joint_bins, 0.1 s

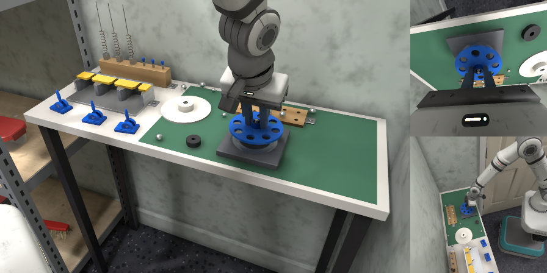R joints -12 33 114 16 14 -27, 601 131 825, 31 13 -94, -41 91 -1, 21. Torso joints 443. Camera 189 -224 1192, 49 63 -60, 78 -63 -2

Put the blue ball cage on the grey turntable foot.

128 130 129 131 126 125 22 128
